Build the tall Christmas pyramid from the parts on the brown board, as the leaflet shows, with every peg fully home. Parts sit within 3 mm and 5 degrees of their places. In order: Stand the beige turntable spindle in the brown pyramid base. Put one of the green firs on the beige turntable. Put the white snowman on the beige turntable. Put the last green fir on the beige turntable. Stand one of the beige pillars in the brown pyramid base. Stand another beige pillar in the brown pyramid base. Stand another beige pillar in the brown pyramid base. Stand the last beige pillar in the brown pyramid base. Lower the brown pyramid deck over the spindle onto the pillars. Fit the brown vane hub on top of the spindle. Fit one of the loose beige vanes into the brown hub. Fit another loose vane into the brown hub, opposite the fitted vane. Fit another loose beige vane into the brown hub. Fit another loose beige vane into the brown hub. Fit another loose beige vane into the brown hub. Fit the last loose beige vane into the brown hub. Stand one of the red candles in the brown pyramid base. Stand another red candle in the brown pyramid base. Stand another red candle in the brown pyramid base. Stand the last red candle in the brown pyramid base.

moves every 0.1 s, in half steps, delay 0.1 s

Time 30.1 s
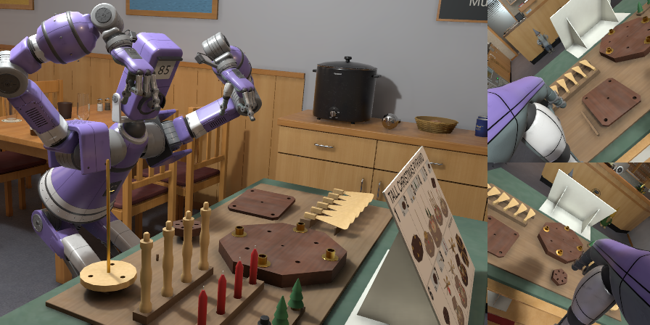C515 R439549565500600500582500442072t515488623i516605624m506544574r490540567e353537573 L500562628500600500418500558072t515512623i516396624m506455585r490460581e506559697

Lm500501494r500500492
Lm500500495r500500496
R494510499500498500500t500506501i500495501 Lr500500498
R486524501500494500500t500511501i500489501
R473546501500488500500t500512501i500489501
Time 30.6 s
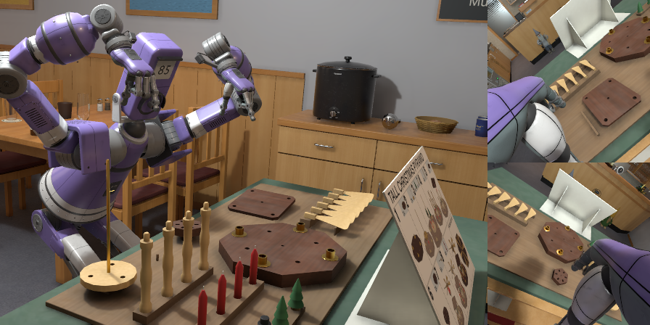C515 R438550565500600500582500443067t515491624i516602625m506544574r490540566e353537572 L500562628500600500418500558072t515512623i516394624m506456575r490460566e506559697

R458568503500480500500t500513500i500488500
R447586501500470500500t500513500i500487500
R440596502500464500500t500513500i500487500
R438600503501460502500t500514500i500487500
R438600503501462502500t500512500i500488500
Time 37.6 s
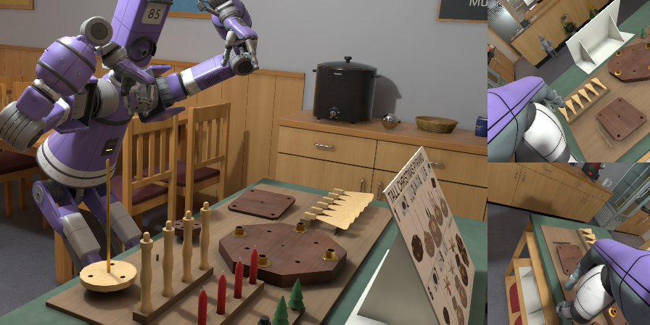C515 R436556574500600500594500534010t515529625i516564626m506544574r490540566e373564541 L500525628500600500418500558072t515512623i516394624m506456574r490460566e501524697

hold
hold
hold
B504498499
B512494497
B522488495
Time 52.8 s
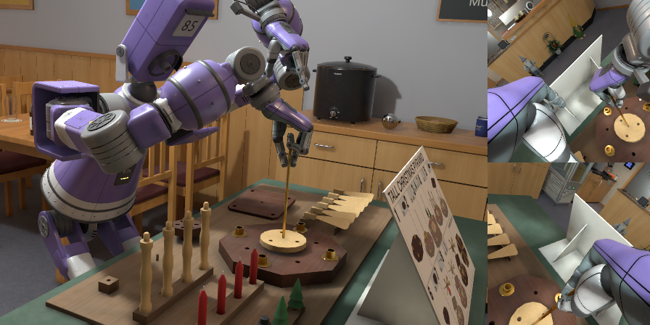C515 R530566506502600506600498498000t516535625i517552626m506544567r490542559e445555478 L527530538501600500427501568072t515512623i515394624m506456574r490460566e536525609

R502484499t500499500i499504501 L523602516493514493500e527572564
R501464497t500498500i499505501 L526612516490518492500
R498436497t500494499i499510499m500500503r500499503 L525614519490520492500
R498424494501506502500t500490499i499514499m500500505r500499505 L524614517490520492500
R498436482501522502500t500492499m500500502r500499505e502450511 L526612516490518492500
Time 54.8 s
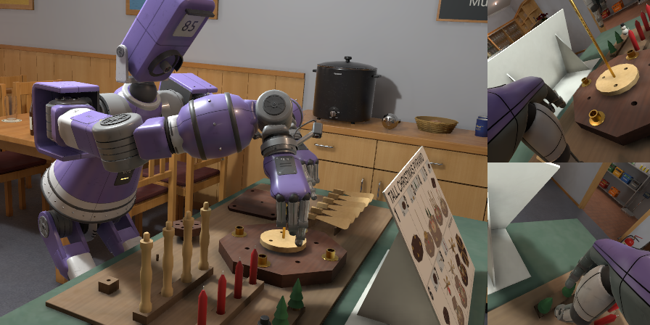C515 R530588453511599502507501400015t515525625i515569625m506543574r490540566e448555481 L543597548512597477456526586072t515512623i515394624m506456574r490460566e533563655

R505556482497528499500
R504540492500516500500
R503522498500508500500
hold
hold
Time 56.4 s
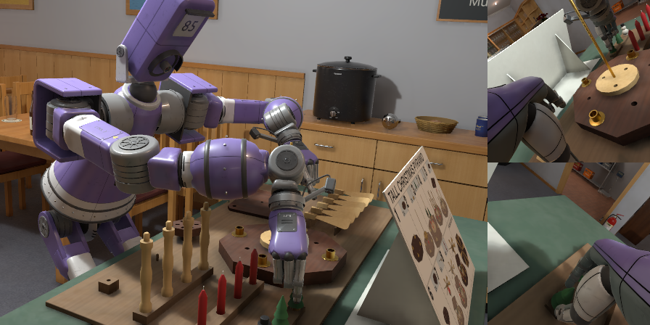C515 R532610450512599499489500401015t515525625i515569625m506543574r490540566e454567486 L543597547511597477456526586072t515512623i515394624m506456574r490460566e533563655

hold
Rt500504500i499497500
Rt500506500i500495500
Rt500506500i500495500
Rt500505500i500494500
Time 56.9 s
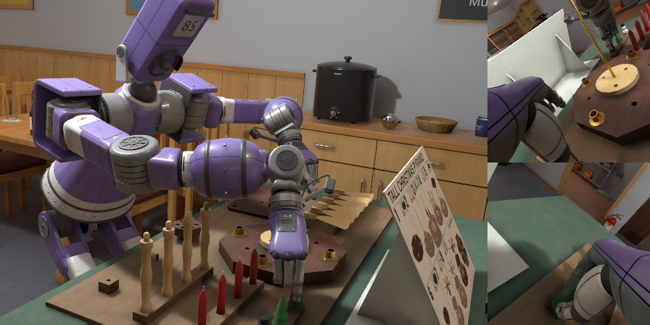C515 R532610450512599499489500401010t515530625i515565626m507543574r490540566e454567486 L543597547511597477456526586072t515512623i515394624m506456574r490460566e533563655

Rt500505500i500494500
Rt500505500i501494500
Rt501504498i501496498
Rt501506498i501494498m500500497r500500497
R500498500
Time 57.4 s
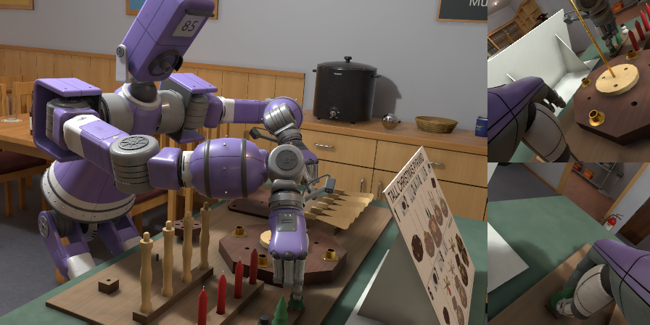C515 R532610450512599499489500401005t515532625i516561626m506543574r490540566e454567486 L543597547511597477456526586072t515512623i515394624m506456574r490460566e533563655

R500486500t500509498i501493498m500500497r500500497
R500470500m500500497r500500497
R496460505500504500500
R490458514500512500500t501507498m500500497r500501497e497476499
R477448533499520498500e494472492
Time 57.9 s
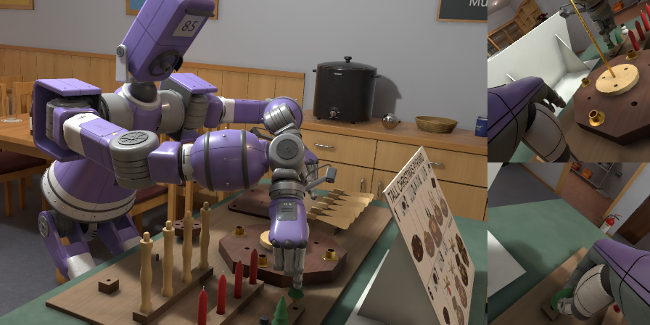C515 R531604450512599499487500401003t515534624i516561625m507544569r490540561e454565486 L543597547511597477456526586072t515512623i515394624m506456574r490460566e533563655

R465436551497524499500e490472490
R456428569496528501500m500501498e488454489 L500500500
R452424582497528502500e488430494
R452428589497528502500e491400504 Le500504500
R455430594498528501500e492376520
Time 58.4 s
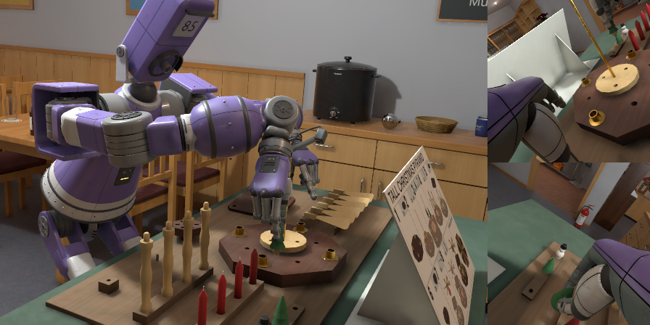C515 R522587466512599493465497406003t515534624i516560625m507545566r490541559e451554483 L543597547511597477456526586072t515512623i515394624m506456574r490460566e533563655

R458438602498528501500e497370538
R465450604499526503500e507392553
R479464611501524502500e519412567
R496480617501522502500e533438577
R518510607503518501500e545476573
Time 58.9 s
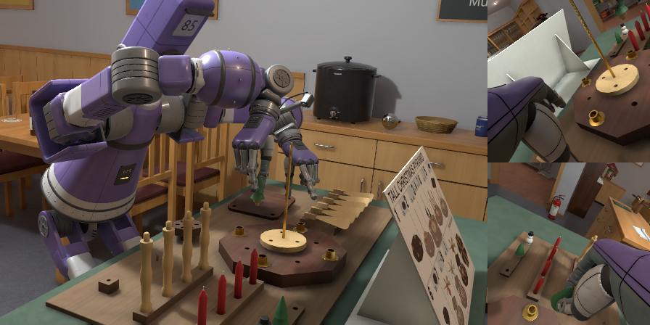C515 R513574493510599488445495417004t515534624i516561625m507545566r490541559e452526493 L543597547511597477457526586072t515512623i515394624m506456574r490460566e533563655

R539538595506512501500
R556562571507506500500e566554554
R563574553507504500500e563572549
R558572531506502498500e549574536
R543562517e535562527
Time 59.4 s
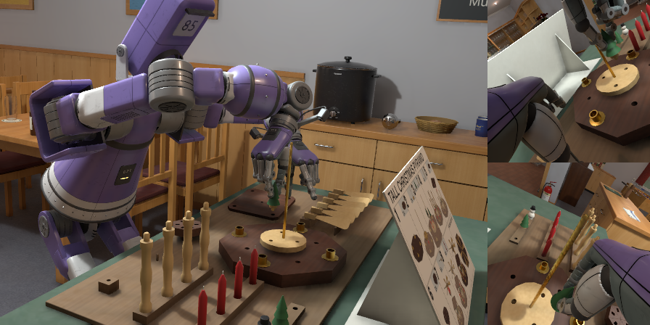C515 R525586513509599491438498421004t515534624i516561625m507545566r490541559e466531510 L543597547511597477456526586072t515512623i515394624m506456574r490460566e533563655

R525548505502500499500e521548512
R511534502502502499500
R504518499
R502506499
hold
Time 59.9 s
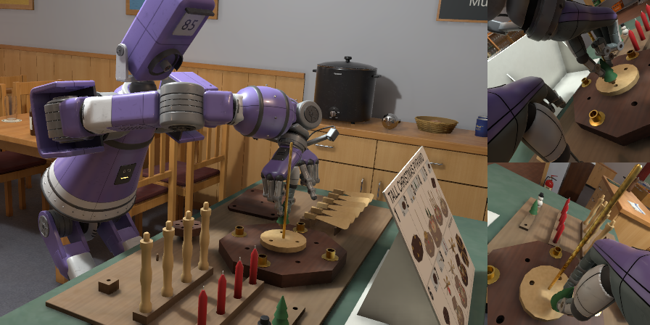C515 R530596514509599492437500422004t515534624i516561625m507545566r490541559e472542514 L543597547511597477456526586072t515512623i515394624m506456574r490460566e533563655

hold
R500502500
R500504500497500499500
R500508500496500501500
R501508502496500501500
R501508502497500502500
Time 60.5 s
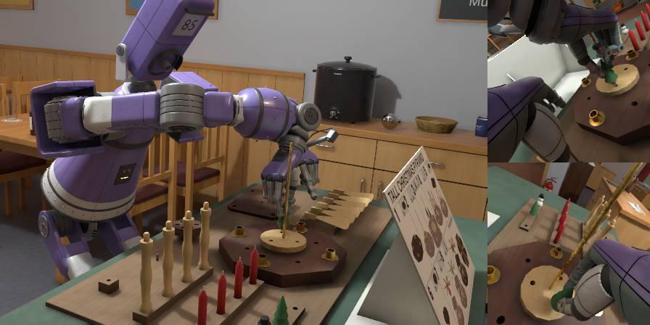C515 R530597514509599490437498422004t515534624i516561625m507545566r490541559e472543514 L543597547511597477456526586072t515512623i515394624m506456574r490460566e533563655

R500508500
R500508500
R500508500
R500508500
R500510500
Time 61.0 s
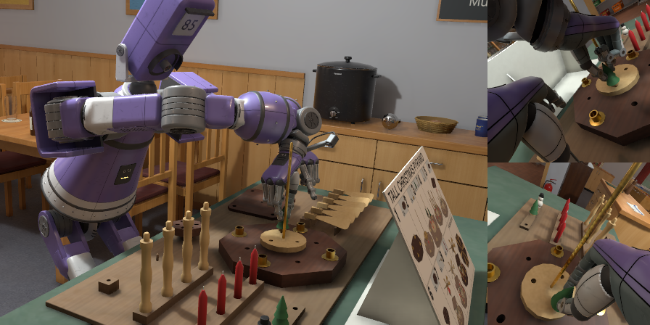C515 R530599514508599489437497422004t515534624i516561625m507545566r490541559e472544515 L543597547511597477456526586072t515512623i515394624m506456574r490460566e533563655

R500508500t502507498
hold
hold
hold
Rt501506499i500495499
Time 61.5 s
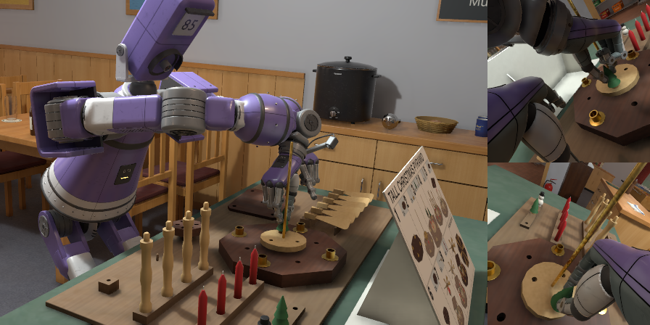C515 R530600514508599489437497422004t516534624i516561625m507545566r490541559e473545514 L543597547511597477456526586072t515512623i515394624m506456574r490460566e533563655

Rt500502500i500498500
R500500500t500499500i500501500
Rt500499500
Rt500498500i500502500
Rt500498500i500503500
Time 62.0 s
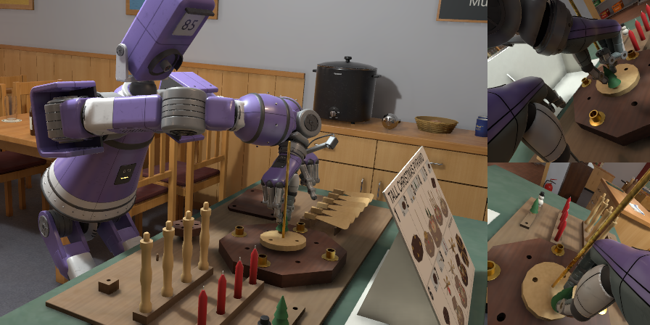C515 R530600514508599489437497422006t515532625i516562626m507545566r490541559e473545514 L543597547511597477456526586072t515512623i515394624m506456574r490460566e533563655

Rt500493500i500506500m500500501r500500501
Rm500498504r500499504
Rm500499505r500499505
Rm500500505r500499505
Rm499500504
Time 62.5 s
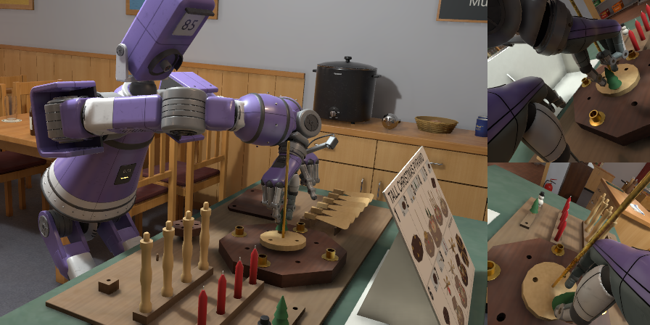C515 R530600514508599489437497422015t515525625i516568626m507543570r490540563e473545514 L543597547511597477456526586072t515512623i515394624m506456574r490460566e533563655

hold
Rm500500502r500500501
Ri499500500
R500496500
R498484501
R495466503500498500500
R489442502500488500500e483452490
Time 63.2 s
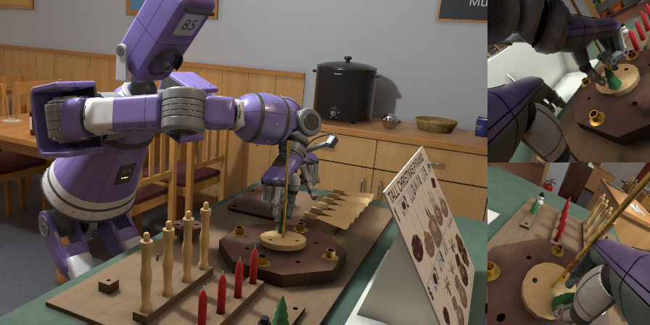C515 R530599514508599489437497422016t515525625i515569626m507543574r490540566e472544514 L543597547511597477456526586072t515512623i515394624m506456574r490460566e533563655

R482426498501476502500e471438476
R462424487502462503500e449432447
R443432474505450504500e426422427
R430442461503442505500e406420419
R423450456503440505500e396440416
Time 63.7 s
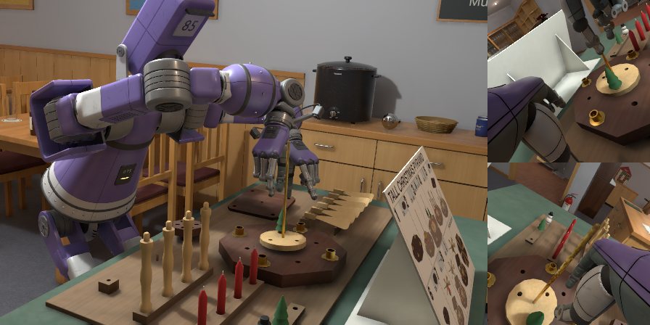C515 R522582512509599493460497409016t515525625i515569626m507543574r490540566e462529505 L543597548511597477457526586072t515512623i515394624m506456574r490460566e533563655

R421460455502442506500e390462418
R418464452502442506500e382476421
R417468453502442506500e379498423
R416470451502442506500e371514426
R416472449500444507500
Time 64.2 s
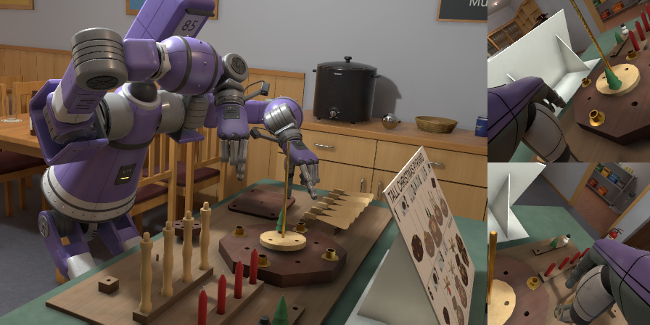C515 R501571500507600499512498401016t515525625i515569626m507543574r490540566e433519483 L543597547511597477457526586072t515512623i515394624m506456574r490460566e533563655

R415470447500444507500
R414470450499446506500e368546460
R414468450499448506500e374564465
R422472454499454506500e392560480
R434474460498462504500e412550492
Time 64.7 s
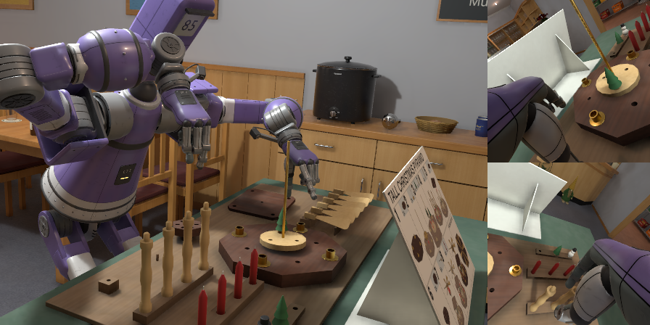C515 R479563488503600501558499418016t515525625i515569626m507543574r490540566e399529471 L543597547511597477457526586072t515512623i515394624m506456574r490460566e533563655

R452480472498472504500e443536498
R468484481499482503500e463526499
R483492490
R495498496500498500500
hold
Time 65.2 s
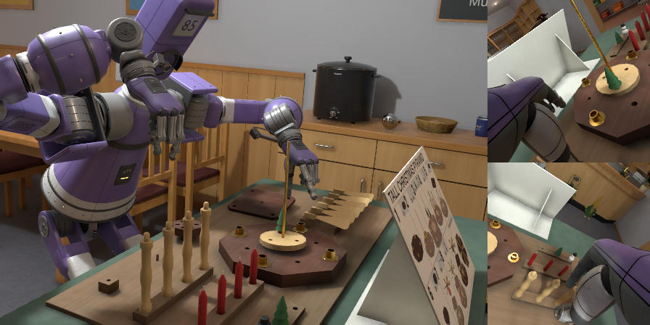C515 R468558481501600500574500433016t515525625i515569626m507543574r490540566e384538470 L543597547511597477457526586072t515512623i515394624m506456574r490460566e533563655

hold
hold
B500496505
B502490514
B504482524
B505475532
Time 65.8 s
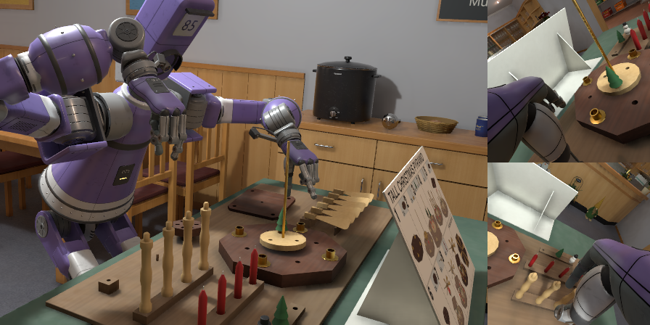C515 R469558480501600500576500435016t515525625i515569626m507543574r490540566e385538468 L542597549512597477454526585072t515512623i515394624m506456574r490460566e531563655

B506470540
B507467544
B508466546
B508467543
B507469540
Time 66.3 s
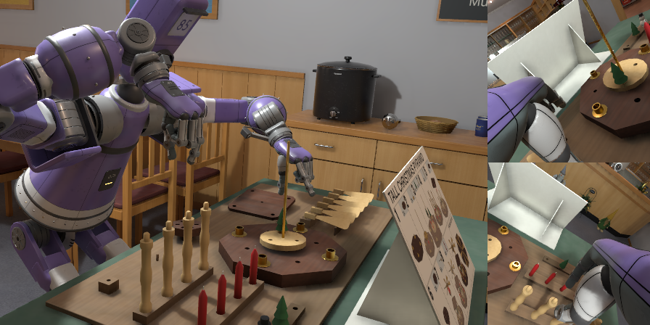C515 R478558474501600500585500447016t515525625i515569626m507543574r490540566e396538451 L540597553515597479442526577072t515512623i515394624m506456574r490460566e514563657

B505474534
B504480527
B503488517
hold
hold
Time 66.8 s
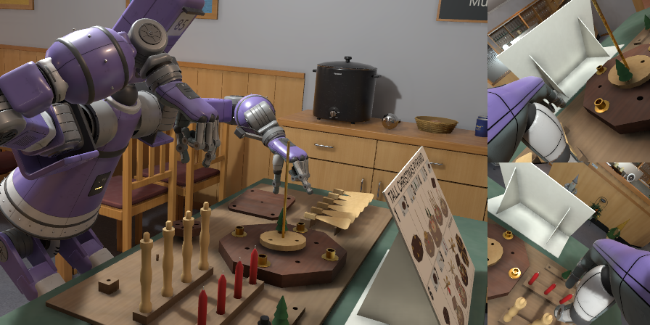C515 R484559471500600500590500456016t515525625i515569626m507543574r490540566e406538438 L538597555517597481435526571072t515512623i515394624m506456574r490460566e500563656

hold
hold
hold
hold
hold
